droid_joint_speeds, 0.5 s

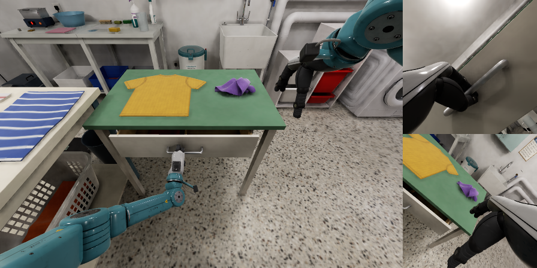R joints 99 51 -61 117 -112 98 -122, 522 -222 1068, 0 0 -100, 100 0 0, 96, tips 15 -12 123, 21 106 124, 4 106 125. L joints 45 9 -82 49 -80 -68 137, 633 93 715, 91 0 -42, -42 0 -91, 0, tips 15 -41 123, 20 -49 124, 5 -47 123. Torso joints 234. Base. Head 0 46. Camera 180 0 1289, 70 0 -72, 0 -100 0

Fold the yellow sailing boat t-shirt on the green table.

[0.00, 0.00, 0.00, 0.00, 0.00, 0.00, 0.00, 0.00, 0.000, 0.000, 0.000, 0.000, 0.000, 0.000, 0.000, 0.000, 0.000, 0.05, -0.06, 0.00, -0.15, -0.01, 0.04, 0.08, 1.00, 0.000, 0.000, 0.000, 0.000, 0.000, 0.000, 0.000, 0.000, 0.000, 0.000, 0.000, 0.000, 0.000, 0.00, 0.00]
